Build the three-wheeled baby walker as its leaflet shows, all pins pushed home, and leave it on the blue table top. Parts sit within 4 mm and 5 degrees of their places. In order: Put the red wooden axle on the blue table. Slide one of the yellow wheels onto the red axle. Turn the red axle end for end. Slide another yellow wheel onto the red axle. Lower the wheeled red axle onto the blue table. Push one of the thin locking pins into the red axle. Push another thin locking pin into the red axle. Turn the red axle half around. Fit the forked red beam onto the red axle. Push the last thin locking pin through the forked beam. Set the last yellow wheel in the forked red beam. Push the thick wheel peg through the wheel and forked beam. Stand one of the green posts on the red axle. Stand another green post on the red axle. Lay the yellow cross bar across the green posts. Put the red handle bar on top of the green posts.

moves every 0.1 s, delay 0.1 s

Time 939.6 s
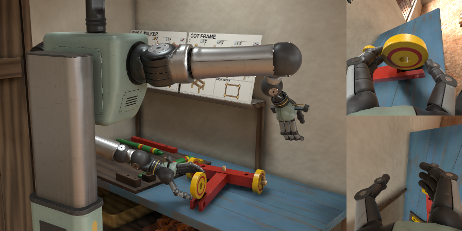C513 R619604652556576534456562435066t500458645i523541647m500541647r477541647e575528556 L520657644591533474459555427092t500556645i523449647m500447647r477422645e384611681

L499504500
L499504500
L499504500
L499504500
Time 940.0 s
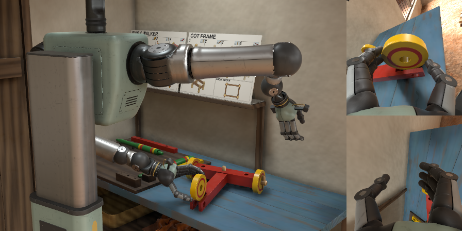C513 R620604652556576534456562435066t500458645i523541647m500541647r477541647e575528556 L520659644591534474459555427092t500556645i523449647m500447647r477422645e384611680

L499505499
L499505499
L499505500
L498505500e503499502
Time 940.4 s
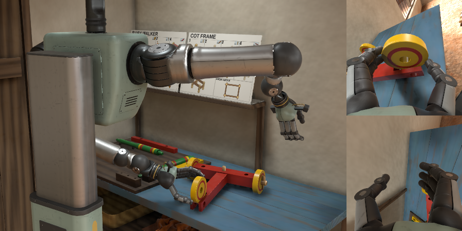C513 R619604652556576534456562435066t500458645i523541647m500541647r477541647e575528556 L520661644591533474459555427092t500556645i523449647m500447647r477422645e385612679

L498504500
L499504501
L499505500
L499505499
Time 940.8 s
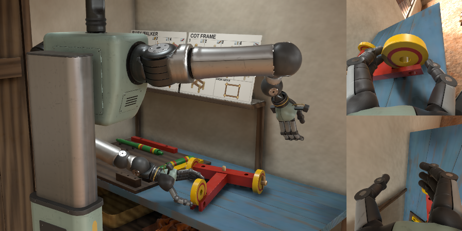C513 R620604652556576534456562435066t500458645i523541647m500541647r477541647e575528556 L520664644591533474459555427092t500556645i523449647m500447647r477422645e385612679

L499504499
L499504499
L499504500
L499504500
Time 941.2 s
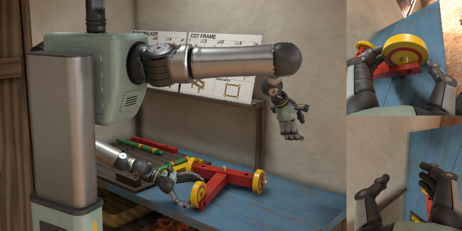C513 R619604652556576534456562435066t500458645i523541647m500541647r477541647e575528556 L520666644591533474459555427092t500556645i523449647m500447647r477422645e386612678

L499504500
L498504500
L498502500
hold
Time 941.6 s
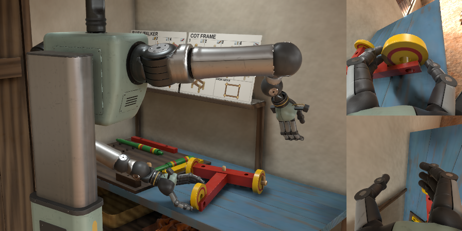C513 R619604652556576534456562435066t500458645i523541647m500541647r477541647e575528556 L520668644591533474459555427092t500556645i523449647m500447647r477422645e387613678

hold
Lt500486500i500511500m500511500
Lt500501500i500501500m500501500
Li500499500m500499500
hold
Lt500501500
Li500500501m500500501
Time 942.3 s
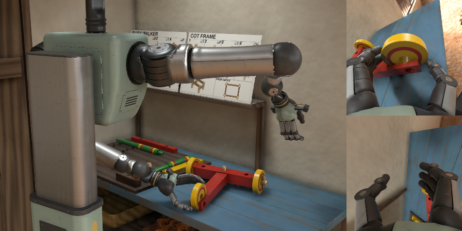C513 R619604652556576534456562435066t500458645i523541647m500541647r477541647e575528556 L520668644591533474459555427096t500558645i523446646m500444646r477422645e387613678

L499500499t500505500i500496500m500496500r500498499
L499500499t500508500i500489500m500492500r500488494
Lt500509500i500486499m500488499r500483490
Li500491500m500493500r500484490
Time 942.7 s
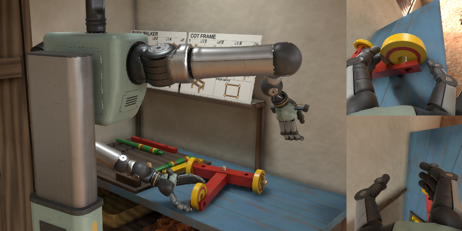C513 R619604652556576534456562435066t500458645i523541647m500541647r477541647e575528556 L520669644591533474459555427106t500562645i523439647m500438647r477415642e387613677

Lt500507500i500497500m500498500r500487491
Lt500508499i500501500r500491493
hold
Lt500508498i500501500
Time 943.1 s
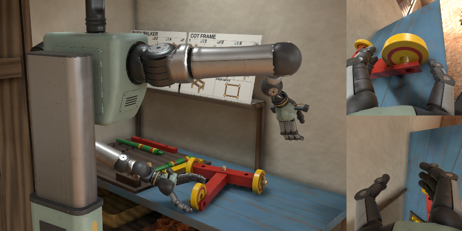C513 R619604652556576534456562435066t500458645i523541647m500541647r477541647e575528556 L520668644591533474459555427113t500565646i523433647m500434646r477399631e387613678

Lt500508497
Lt500509497r500499499
L495500500t500509497
L488498501t500509497
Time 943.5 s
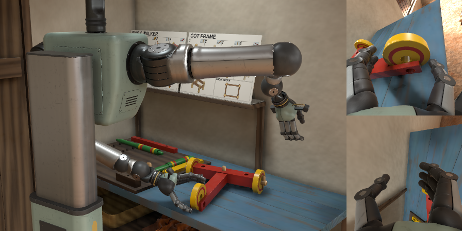C513 R620604652556576534456562435066t500458645i523541647m500541647r477541647e575528556 L520668644591533474459555427115t500566646i523434647m500434646r477398630e387613678

L481496504
L474492506t500506498
L472489507
L473489507t500497501
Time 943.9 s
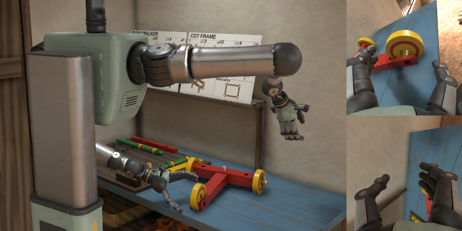C513 R619604652556576534456562435066t500458645i523541647m500541647r477541647e575528555 L511666646591534474459555427122t500574643i523434647m500434646r477398629e379611680

L478492506t500494502e481490508
L485495504e488493507
L492496502t500496501e494496504
L496498500
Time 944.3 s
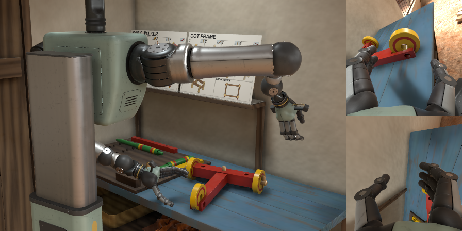C513 R619604652556576534456562435066t500458645i523541647m500541647r477541647e575528556 L503663649591534474459555428118t500569645i523434647m500434646r477398629e371607683

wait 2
L499499500
hold
Lt500501500i500494499m500499500
Lt500504500i500484495m500497500
Lt500506500i500472488m500494500
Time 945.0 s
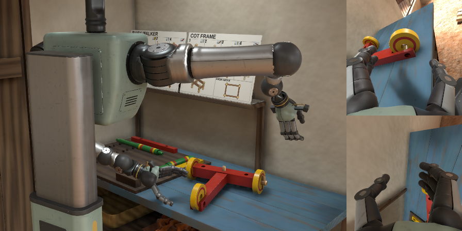C513 R619604652556576534456562435066t500458645i523541647m500541647r477541647e575528556 L503662649591533474459555428117t500568645i523433646m500433646r477398629e370607683

Lt500506500i500473486m500494500
Lt500504500i500480488
hold
Lt500501500i500495496
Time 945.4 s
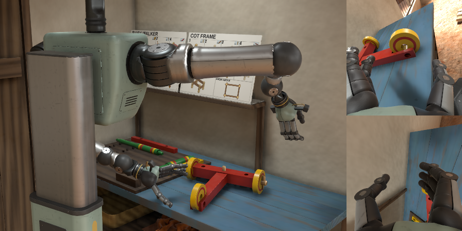C513 R619604652556576534456562435066t500458645i523541647m500541647r477541647e575528556 L503662649591533474459555428126t500575645i523402633m500426646r477398629e370607683

hold
Rt500501500 Lt500498500m500502500
Ri500499500m500499500r500499500 L497497501503500500500t500494500m500506500
L496493503506501500500t500491500m500509500
L494489507511502501500t500489500m500510500
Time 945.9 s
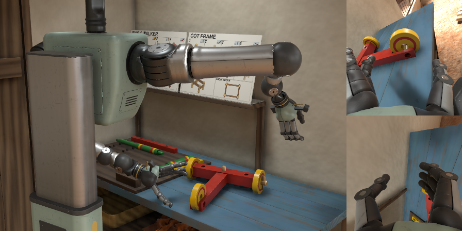C513 R620604652556576534456562435065t500458645i523541647m500541647r477541647e575528556 L502662649591534475459557429126t500573645i523398629m500429647r477398629e370607683

L492484510515502501500t500490500m500510500
L490483511517502502500t500491500m500510500
L490482512519503502500t500493500m500511500
L489483513519504502500t500494500m500511500
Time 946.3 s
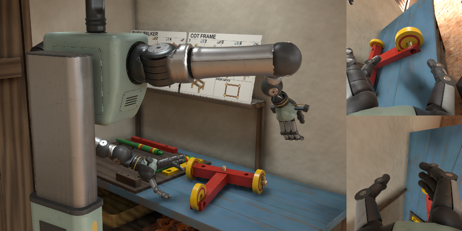C513 R619604652556576534456562435064t500458645i523540647m500540647r477540647e575528556 L500656653589540480456569443102t500561645i523397629m500442647r477398629e366603688

R498499500499499500500 L489484513518504502500t500494500m500512500
R493498501497495499500 L488485515519504503500t500493500m500512500
R486496502495491498500 L487486516519504504500t500492499m500512500
R480496503493488498500 L487487517518505503500t500491499m500511500
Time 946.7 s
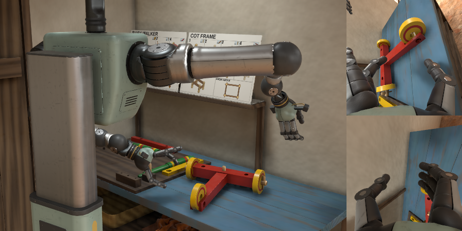C513 R619604653555576534458561432064t500458645i523540647m500540647r477540647e575528556 L495649660587548487450581468081t500555645i523397629m500456647r477398629e362597693

R476498504491486498500 L487488517517505503500t500491500m500511500
R474500505490485497500 L486489518517505504500t500491500m500511500e494483513
R472503505490484497500 L486490518518505505500t500491500m500505500
R471506505491484498500 L486490518518505505500t500491500m500504500
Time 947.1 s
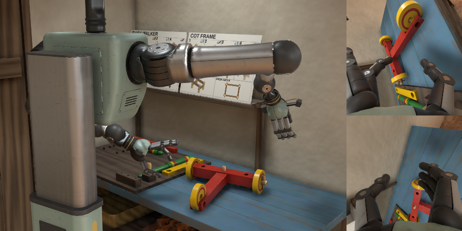C513 R609604655551579535476552418064t500458645i523540647m500540647r477540647e575527557 L490644668583555495445583495059t500545645i523397629m500469647r477398629e359590698

R469508505491484498500 L486491517517506505500t500490500
R466510505491484498500 L487491518517506505500t500489500
R465513506491484498500e502495519 L486493518517507506500t500497500m500506499
R466515506492484498500e502495521 L486494518516507506500t500491498i500504504m500517495r500504504
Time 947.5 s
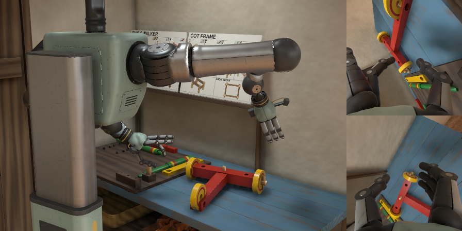C513 R596608657544582535499540408064t500458645i523540647m500540647r477540647e576526562 L484640676579562504439576522044t500535645i523397629m500472647r477398629e355584702

R465516507492483497500 L486495518516507507500t500498500i500500499m500499500r500500499
R465518506492483497500 L486496517516507507500t500497500i500500499m500498501r500500499
R465519505493483498500 L487496517516507507500i500498498m500491502r500498498
R464520506493483498500 L487498517516508508500t500499500
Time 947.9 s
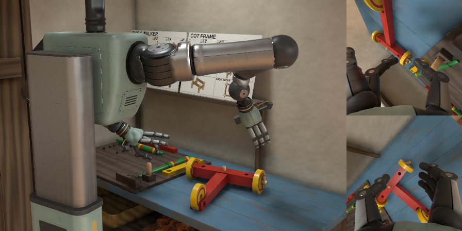C513 R581615661539585535524527407064t500458645i523540647m500540647r477540647e577525571 L478638684573567511436562546035t500530645i523399630m500477646r477399630e353578705

R465521506493483498500 L488498516516508508500
R466522506494483498500 L488500515515508508500
R466523506494483498500e499514525 L488502515515508509500
R467524505494482498500e498514524 L489504514515508509500
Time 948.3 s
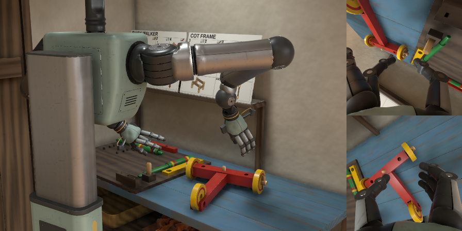C513 R566625664533588535548517414064t500458645i523540647m500540647r477540647e577527582 L473638692567572520437540567038t500529645i523397629m500473646r477397629e352573706

R469525505494482498500 L491505512515508509500
R471526505495482498500 L491507511514509510500
R473526504495483498500 L492508511513508510500e507497506
R476527503495483498500 L496512510511507508500
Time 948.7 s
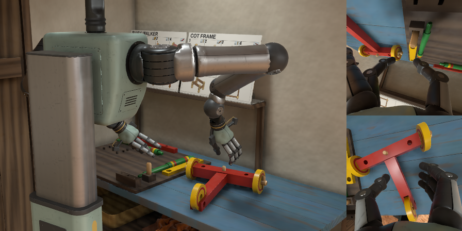C513 R552637667526590535570507429064t500458645i523540647m500540647r477540647e576532593 L469641698560575528443515581038t500529645i523397629m500473646r477397629e352572708

R478528504496483498500 L499517508508505506500
R484528504497486499500 L502517506504502503500
R489527504498490499500e496524507 L505515503
R495522504e497521504 L503509501
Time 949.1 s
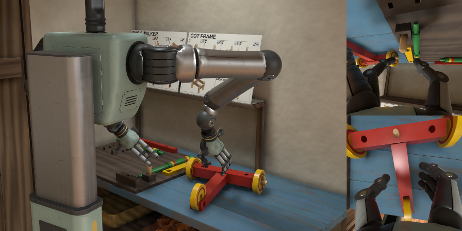C513 R543649670520592534585500448064t500458645i523540647m500540647r477540647e573539602 L468647703555577533449500586038t500529645i523397629m500473646r477397629e355574709

R499517502500499500500e497515503
R501508501
R500502499
R500499499500500500500
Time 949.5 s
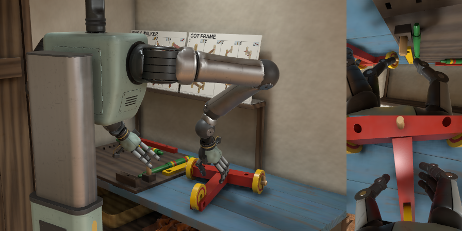C513 R542657671519592534588499452064t500458645i523540647m500540647r477540647e572546603 L469650703555577533449500586038t500529645i523397629m500473646r477397629e356575708

hold
R500500500 L500501499
R500503500 L503505499501500501500
R500508501500500501500 L505509498501499501500
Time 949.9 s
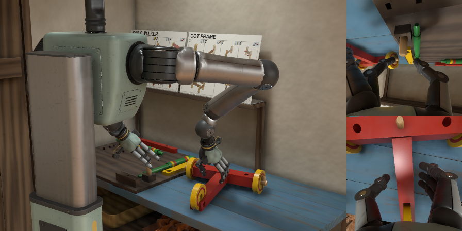C513 R542657671519592534588499452064t500458645i523540647m500540647r477540647e572546603 L469650703555577533449500586038t500529645i523397629m500473646r477397629e357575708

R500512502500499501500 L505511499
R500515502500499501500 L504511501501500500500
R501515502 L503508502
R501513502 L502505501
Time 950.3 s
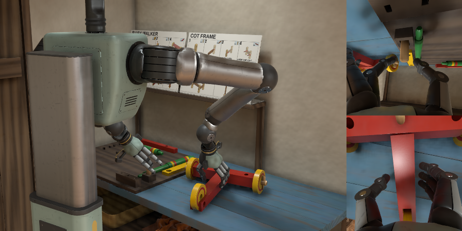C513 R542664672518593533588501452064t500458645i523540647m500540647r477540647e571548604 L472655703554577535448498585038t500529645i523397629m500473646r477397629e360578708

R500509501
R500505500
hold
R500500499
